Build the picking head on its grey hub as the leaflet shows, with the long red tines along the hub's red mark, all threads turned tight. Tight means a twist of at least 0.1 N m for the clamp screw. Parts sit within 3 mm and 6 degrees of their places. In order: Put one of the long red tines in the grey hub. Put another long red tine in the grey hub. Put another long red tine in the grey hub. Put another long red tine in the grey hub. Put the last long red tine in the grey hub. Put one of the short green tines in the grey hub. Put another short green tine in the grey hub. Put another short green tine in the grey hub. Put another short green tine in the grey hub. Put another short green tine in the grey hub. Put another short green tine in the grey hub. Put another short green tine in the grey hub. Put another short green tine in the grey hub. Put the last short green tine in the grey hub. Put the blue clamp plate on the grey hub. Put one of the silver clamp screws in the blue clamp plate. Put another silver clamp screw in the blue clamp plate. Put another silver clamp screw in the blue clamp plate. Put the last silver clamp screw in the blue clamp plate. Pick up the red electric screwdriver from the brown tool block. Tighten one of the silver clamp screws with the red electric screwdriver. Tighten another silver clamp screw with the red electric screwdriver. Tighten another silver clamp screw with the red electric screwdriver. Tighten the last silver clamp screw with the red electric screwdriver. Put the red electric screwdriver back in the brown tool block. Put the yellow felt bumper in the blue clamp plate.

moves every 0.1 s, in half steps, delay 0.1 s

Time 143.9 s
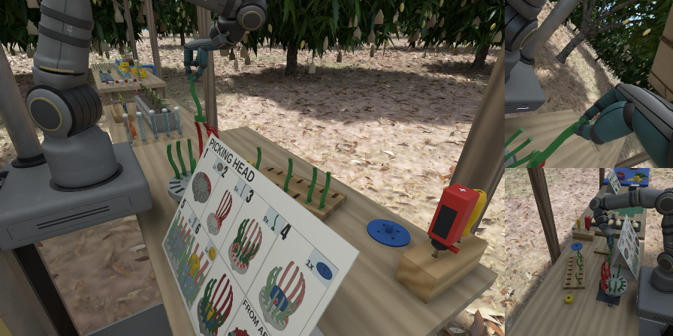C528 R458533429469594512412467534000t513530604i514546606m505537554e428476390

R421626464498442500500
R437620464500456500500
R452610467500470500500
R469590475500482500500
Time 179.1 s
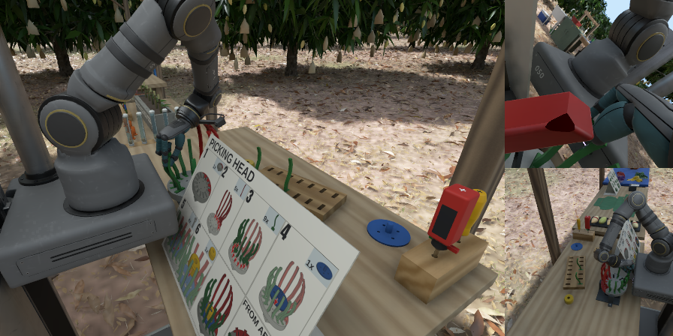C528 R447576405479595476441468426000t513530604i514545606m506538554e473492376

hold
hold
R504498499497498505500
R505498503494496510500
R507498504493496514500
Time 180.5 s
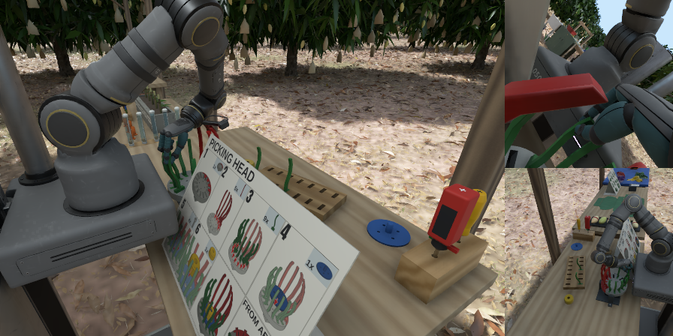C528 R448575405471591471445459427000t513529604i514545606m506538554e476496378

R500504498
R500510498
R499514496501500498500
R499518496505500497500
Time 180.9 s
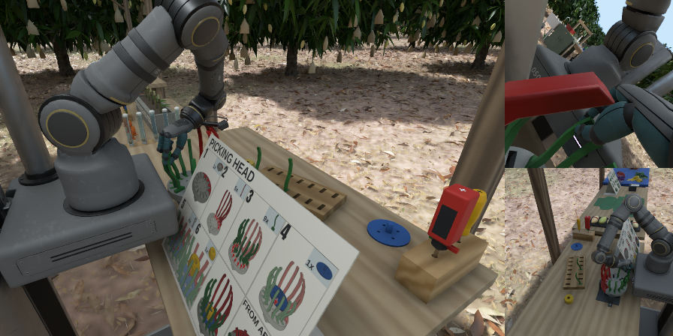C528 R447577405471591471444459428000t513530604i514545606m506538554e477496378

R497518495507500496500
R496520493505500497500
hold
R499514496
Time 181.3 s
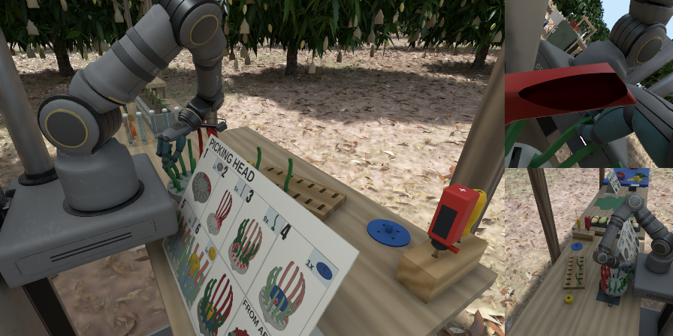C528 R447579404475593474443464426000t513531604i513546606m506538554e476495377

Rt501505499i502487496
R500512498
hold
hold
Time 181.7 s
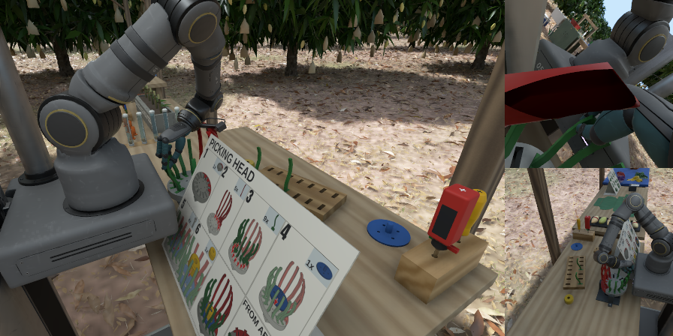C528 R447579404476594475442465426000t512531604i513547606m506538554e475495377

hold
R500504498
R500498498
R500492498
R500486498
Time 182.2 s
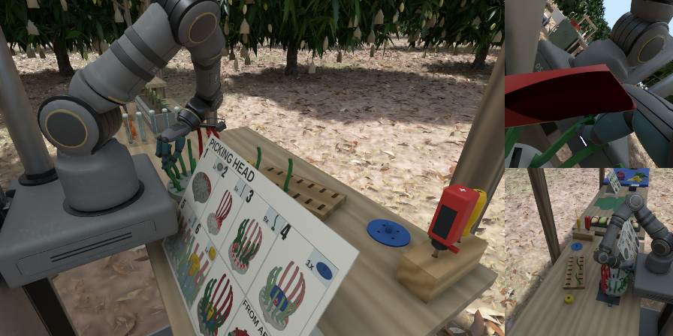C528 R447578404475593474443464426000t513530604i514545606m506538554e475495377

hold
Rt501508498i502491497
hold
R502498500
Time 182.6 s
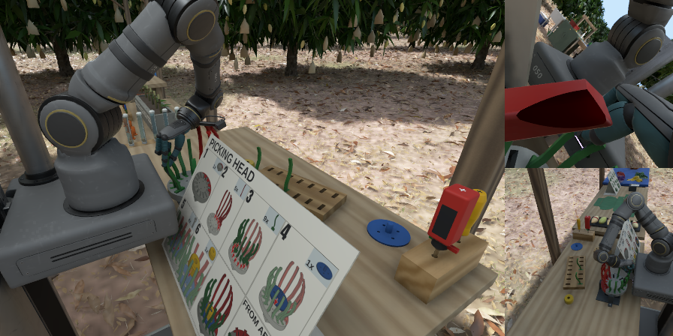C528 R447577404474593474443464426000t513528605i515544606m506538554e475494377

hold
hold
hold
hold
hold
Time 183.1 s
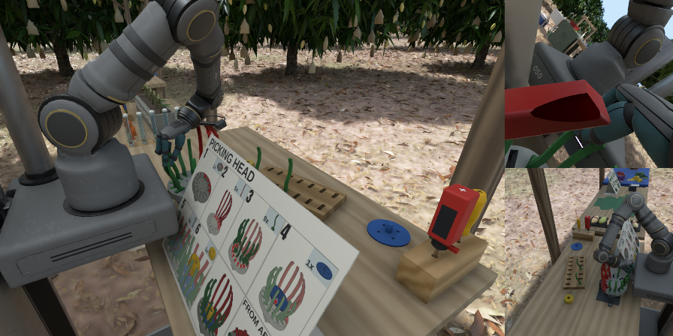C528 R447577404474593474443464426000t513528605i515544606m506538554e475494377

R500498500501496496500
R500498500502490491500
R498498500504482484500
R498498500505478480500
R498496500507476478500t501510497i500493498
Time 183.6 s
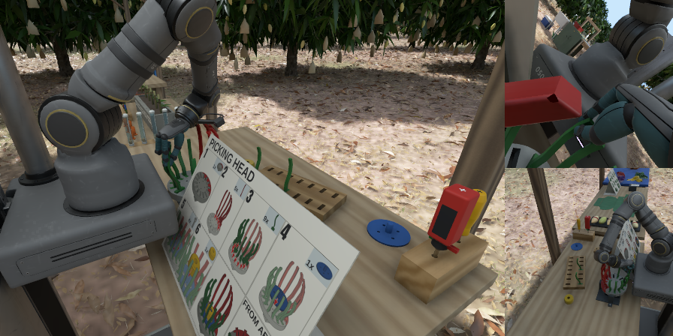C528 R447577405482595474446468422000t513528605i515543606m506538554e472492378

R498496500507474478500
R500496500507474478500
R498498500506474476500
R498498500506474476500
